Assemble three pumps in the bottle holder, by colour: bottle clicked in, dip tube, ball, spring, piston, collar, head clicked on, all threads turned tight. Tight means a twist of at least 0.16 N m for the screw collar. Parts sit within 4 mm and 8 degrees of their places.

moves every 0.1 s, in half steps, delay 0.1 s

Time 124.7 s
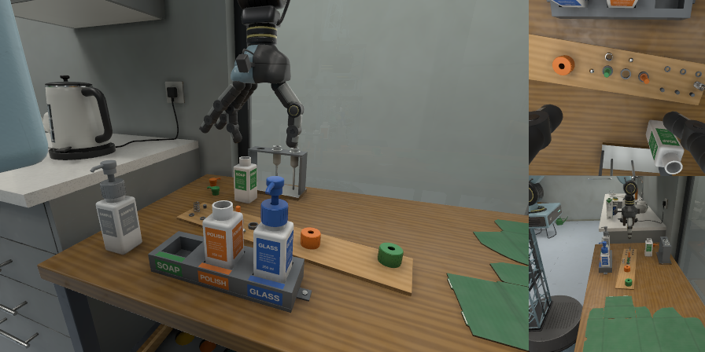C519 R500527395500600499407500536103t500432676i530625657m500558678r470625657e477366329

R538502588502472500500t500509500m500489495e533546538
R536508588502470500500t500509500m500488490
R538516588502470500500t500509500m500489486
R538522586502470498500t500509500m500490487
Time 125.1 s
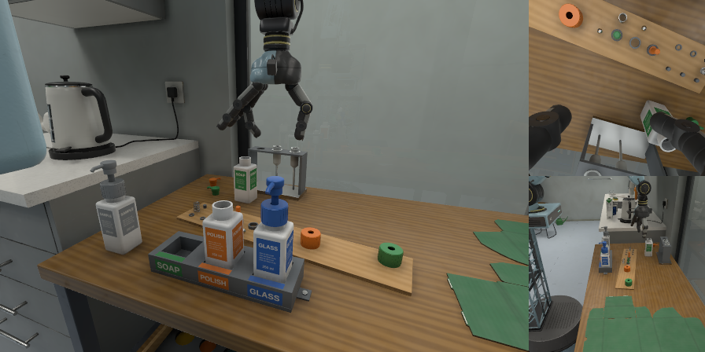C519 R508528414499600500401499516078t500441676i530625657m500543673r470625657e484376337

R536528584502470498500t500509498m500491492
R536534584502470500500t500510492m500497496
R536538584502470500500t500511488m500497499
R535540580502472500500t500511484m500498500
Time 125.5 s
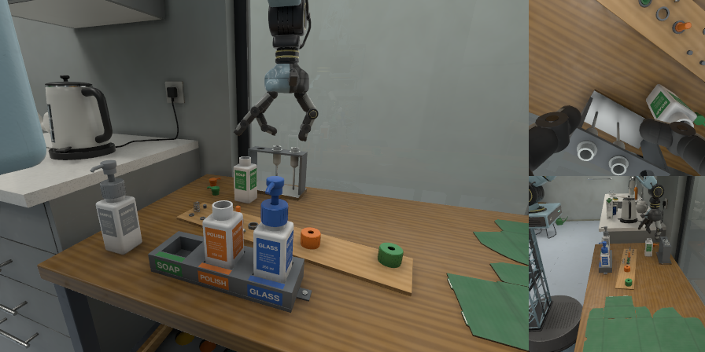C519 R516533432500600499400500494056t500453674i530625657m500531660r470625657e491390346

R533540578502472500500t500510488
R532538574502472500500t500507496m500499500
R526532561502478498500t500499504i500498502m500494498r500499501
R518522544502484498500t500495504i500501500m500499500r500500499
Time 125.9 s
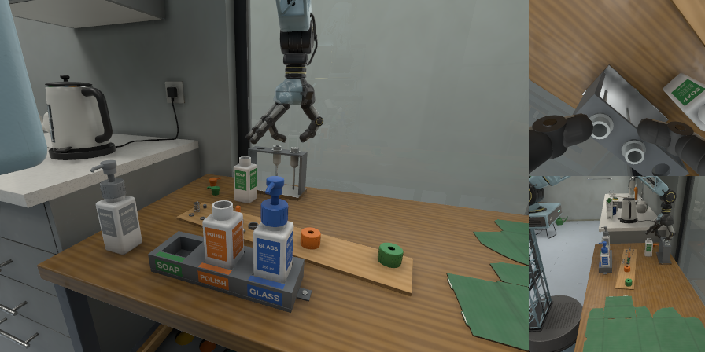C519 R523542448499600499404499473040t500466658i530625657m500530660r470625657e498409355

R507510523t500499498
Rt500503496r500501499
Rt500504497
R500498498502500500500m500501500
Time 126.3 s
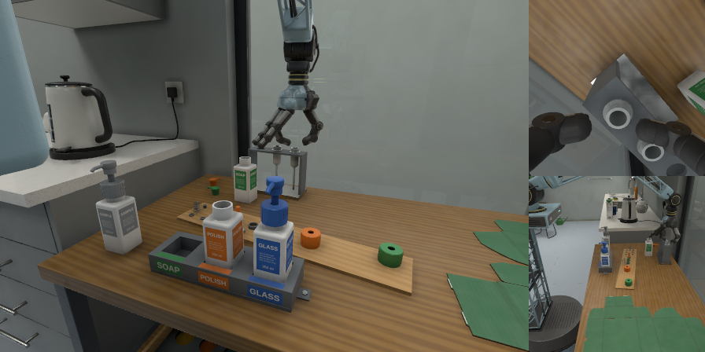C519 R526545454500600499406500466040t500465658i530624657m500528660r470621660e499416358

Rt500503500r500504496
Ri500501499
R498502500
R496514501r500504496
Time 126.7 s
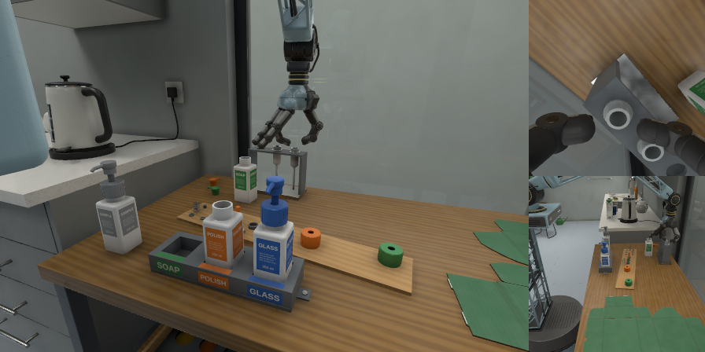C519 R526545454500600500406500466038t500468658i530624658m500529660r470622659e499416358

R496528501
R498530500
R500522500
R500510500
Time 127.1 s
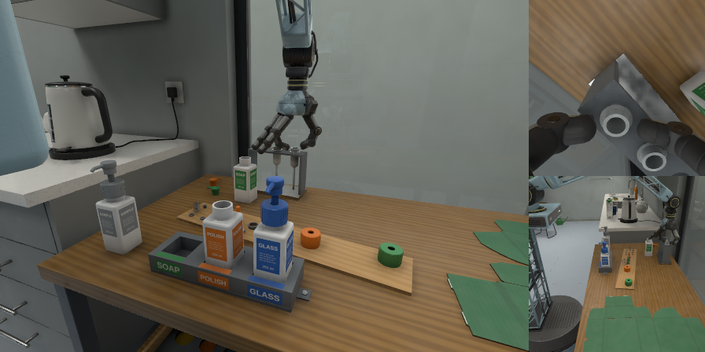C519 R525549454500600500406500466037t500469658i530623658m500529660r470622660e499419359

hold
hold
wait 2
R498502500t500504500m500497500r500503497
Rt500505500m500495500
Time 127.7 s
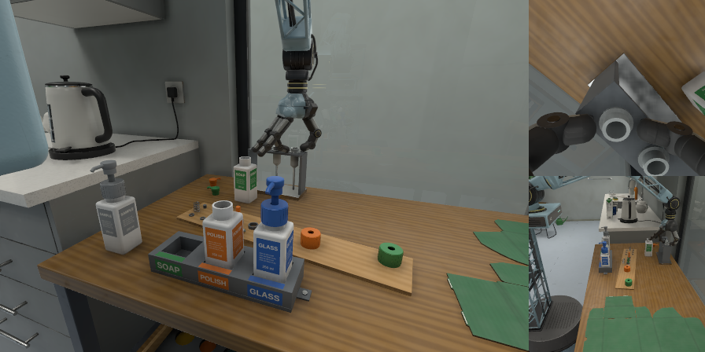C519 R525550454500600500406500466037t500469658i530623658m500529660r470622660e499420359

Rm500495500
Rt500504500m500495500
Rm500495500
Rt500503499m500495500
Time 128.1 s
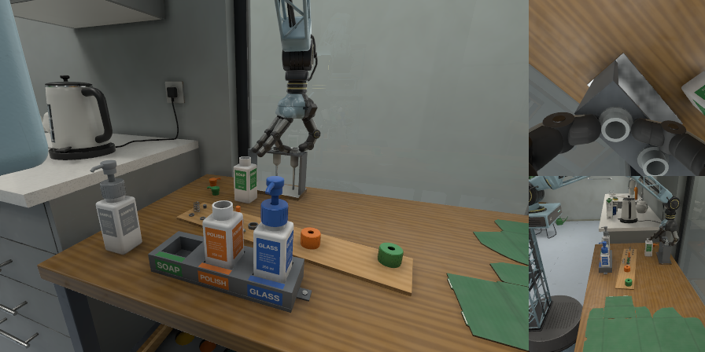C519 R525551454500600500406500466026t500474658i530623658m500523660r470621661e499420359

Rt500499499m500499499
Rt500501498i500499500m500496498r500502498
Rt500504497i500496503m500492496r500499501
R500496498t500505497i500493506m500491496r500495504
R500470498i500493505r500493505e492480497
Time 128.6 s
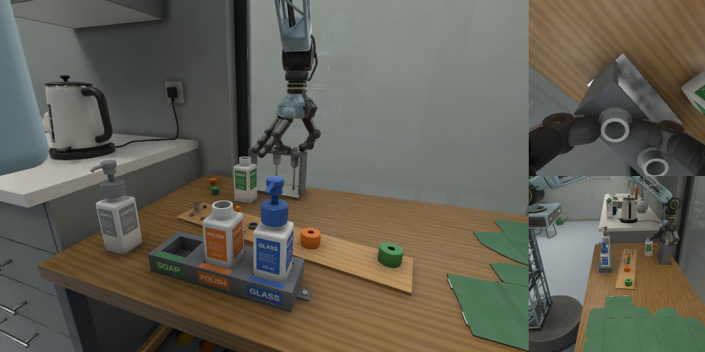C519 R525551454500600500406500466025t500473658i530617664m500522660r470619662e499419359

R500438500t500507498i500495504m500490496r500492506
R500404500i500495503r500492505
R500384498i500494504r500492505
R500374500
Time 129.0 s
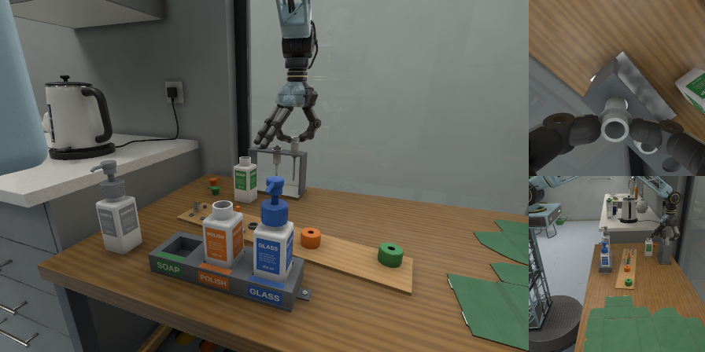C519 R525540454500600500406500466025t500474658i530611668m500521660r470611668e497412357

R497378492t500506497i500494503r500493504
R483408462
R467446424498502500500i500496502r500495503
R456476395i500494503r500496502
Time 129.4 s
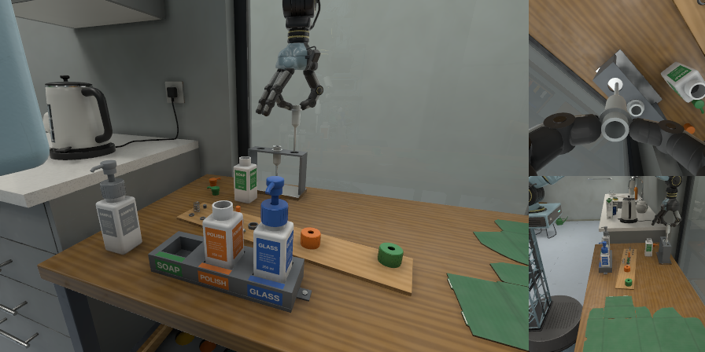C519 R524516451500600501406500466025t500474658i530603672m500522660r470602673e495397350

R452492385500504500500
R452500381e471414435
R450500382498504502500i500496501r500498501
R450498382
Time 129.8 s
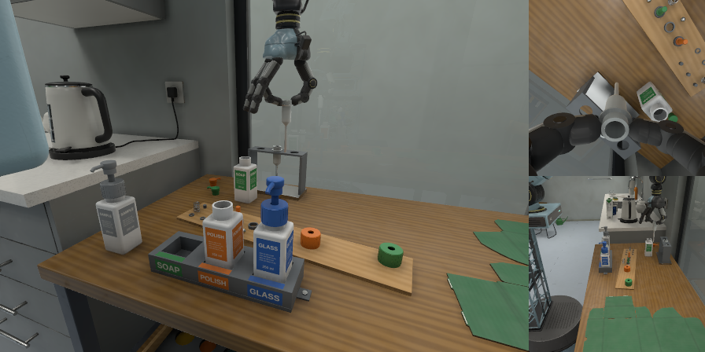C519 R514513429501600501405501468025t500474658i530598675m500522660r470598675e490377336

R452500381
R451500379498502500500
R450500382498504500500
R450498382
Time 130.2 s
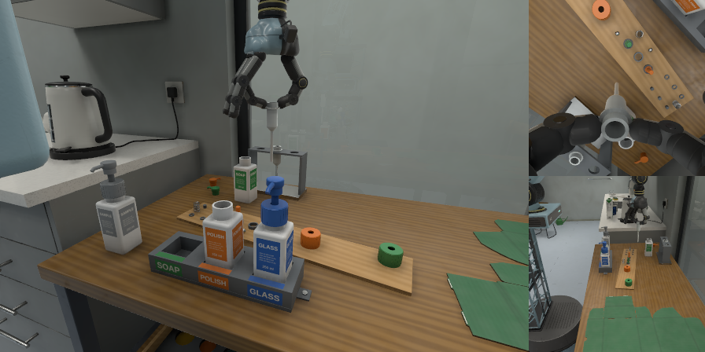C519 R504513404500600501405501470025t500474658i530595676m500522660r470597676e484363322

R450500382496504503500
R450500382e464456440
R450500384498502500500
R450500386498502500500
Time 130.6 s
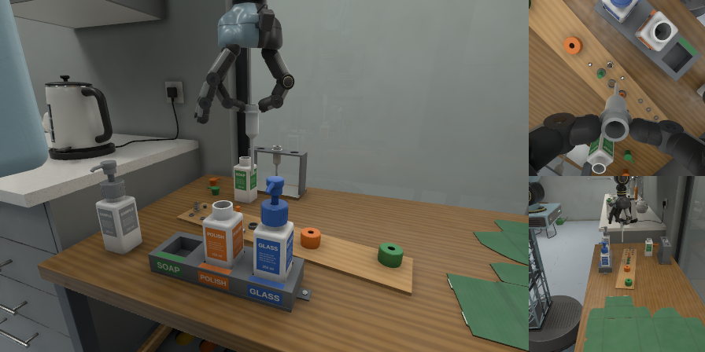C519 R493513379500600501404500473025t500474658i530595676m500522660r470597676e477353309

R455500391498504500500
R466508416
R476514445
R488512473
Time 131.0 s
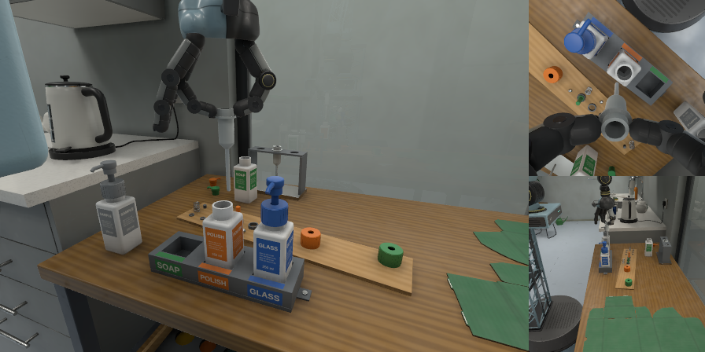C519 R484513358501600501403501475025t500474658i530595676m500522660r470597676e470346297

hold
hold
hold
hold
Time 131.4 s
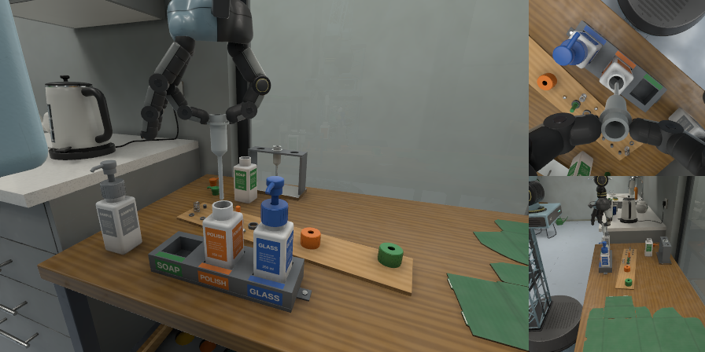C519 R482515354500600500403500474025t500474658i530595676m500522660r470597676e470346296

R500518502
R500536502502500500500
R500554502
R500560500
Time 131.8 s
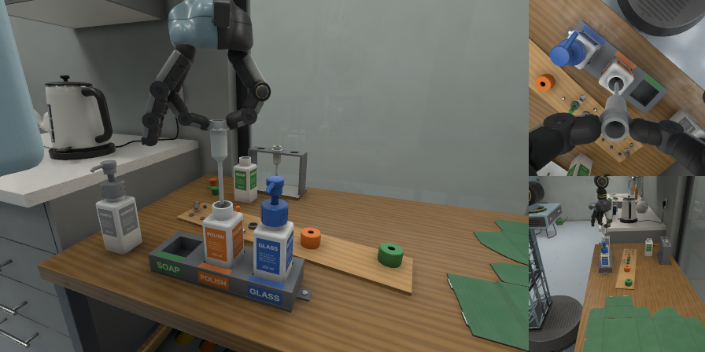C519 R482520355500600501403500474025t500474658i530595676m500522660r470597676e472348302

R500564498
R500564500
R500556500
R500544500
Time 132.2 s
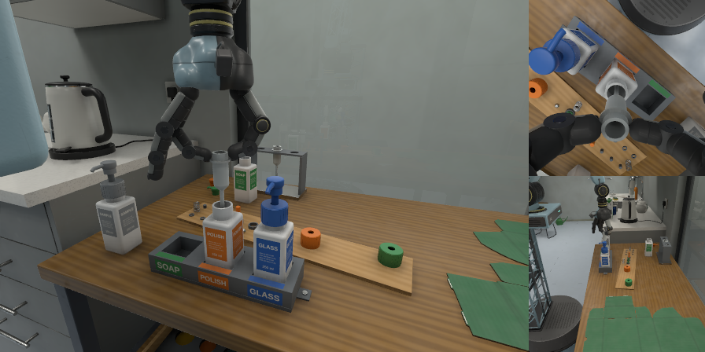C519 R482531354500600501403500474025t500474658i530595676m500522660r470597676e475354312

R500524500
R500508500
hold
hold
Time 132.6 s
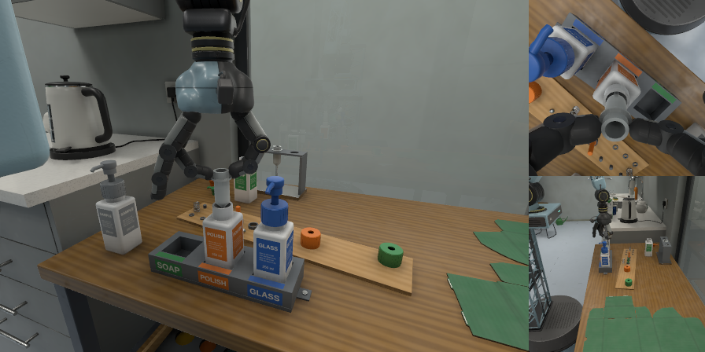C519 R482537355500600501403500474025t500474658i530595676m500522660r470597676e476358318

R500500500
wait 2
R500504498
R499508496502500500500
R500508498
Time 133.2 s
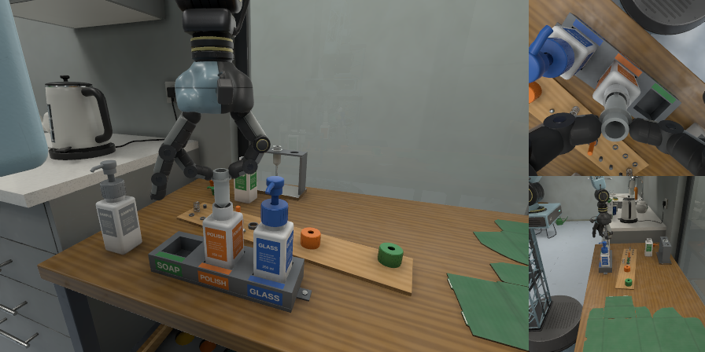C519 R482538354500600501403501474025t500474658i530595676m500522660r470597676e476358318

hold
hold
R500502502
R500504502
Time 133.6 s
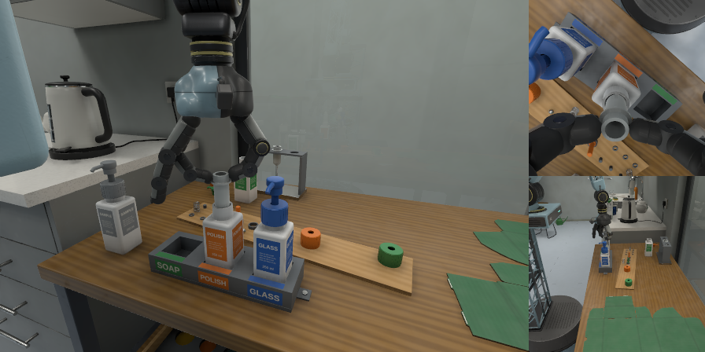C519 R482539354500600502403501474025t500474658i530595676m500522660r470597676e476359319

R498506502
R498516500
R500526500
R502532500
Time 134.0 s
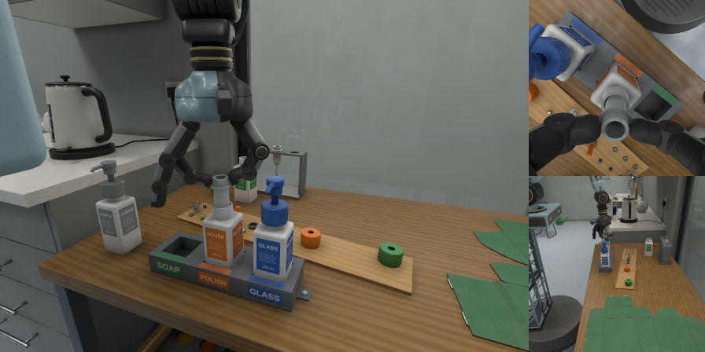C519 R482541354500600502403501474025t500474658i530595676m500522660r470597676e476360321

R500532500
R500532498
R500528500
R500518500
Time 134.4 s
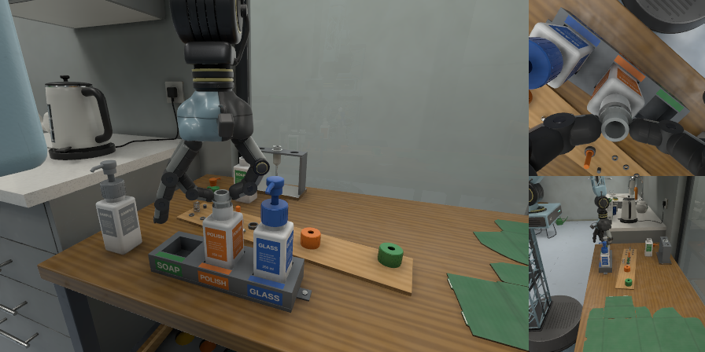C519 R482548355500600502403501474025t500474658i530595676m500522660r470597676e477365327

hold
hold
hold
R500502500t500505498m500492497
Rt500502499m500497499
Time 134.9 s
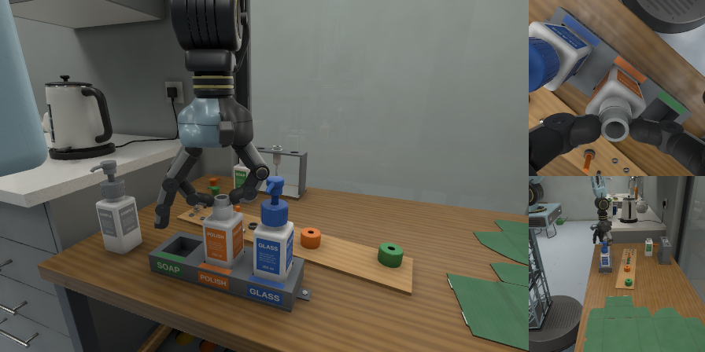C519 R482549355500600502403501474025t500474658i530595676m500522660r470597676e477367330

Rt500499500m500501500
hold
Rt500498500
Rm500502500
Rt500496500i500502499m500505500r500502499
R500496500t500494500i500511495m500506500r500510494
R502472500t500494500i500516491r500516490
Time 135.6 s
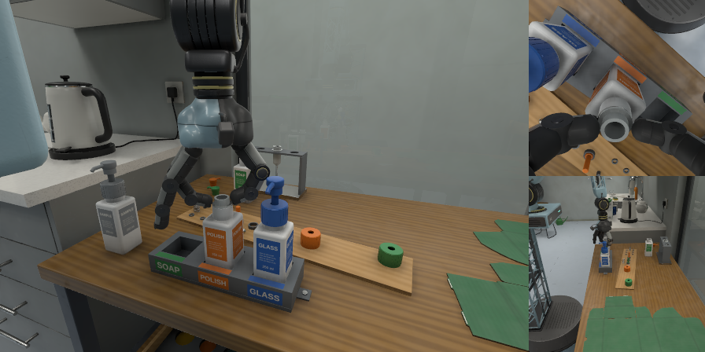C519 R482550355501600502403501474031t500471658i530596675m500525660r470598675e477367330

R507448505500506500500t500498500i500516490r500516490
R526454525500530500500t500501500i500515490r500515489
R547480548500556500500i500511493r500512491e506500497
R561502566498572502500i500508494r500509493e511520523
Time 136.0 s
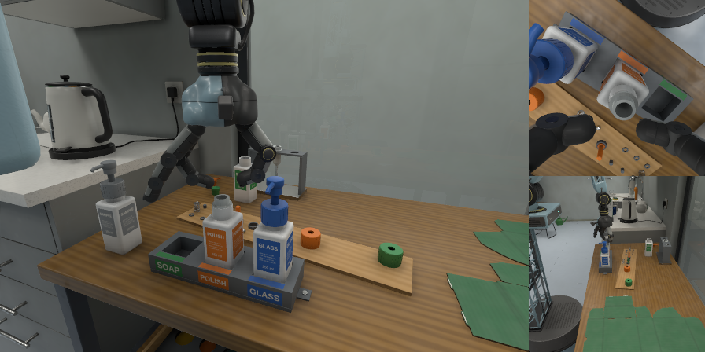C519 R485542357501600502401501488037t500468658i530616663m500528660r470617663e477362323

R564510568498578502500i500506495
R561518562500578502500
R556528557500578500500
R551542552500578500500
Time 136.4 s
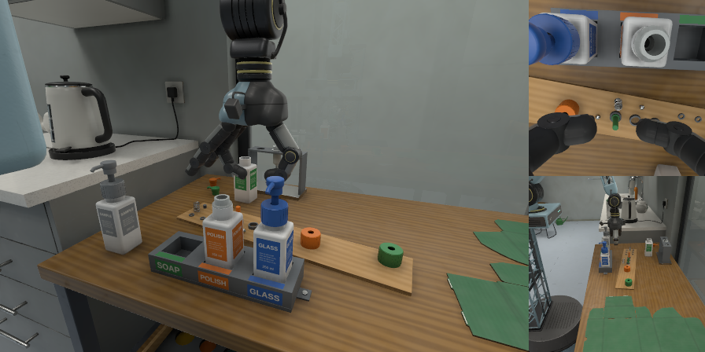C519 R500545372500600500413500549036t500469658i530624658m500528660r470624657e480369332

R545552548502578500500
R540566541502576500500
R535574536500576500500
R531576532500572500500e500574561
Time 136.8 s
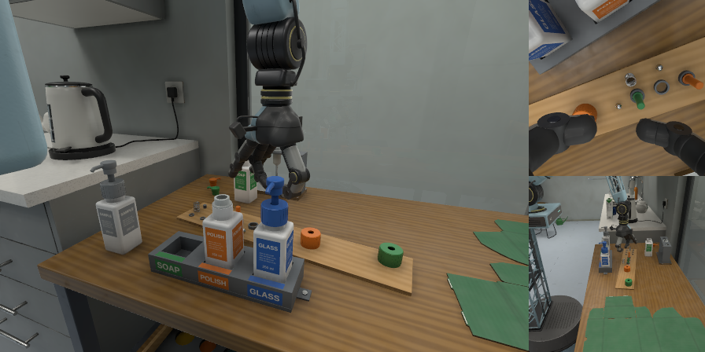C519 R507556380500600500446500584036t500469658i530624657m500528660r470624657e481378341

R526570529502566500500e499568553
R521554521502552500500r500500499e501554538
R516536514502534500500e501536524
R507518507500516500500r500501499e502518512
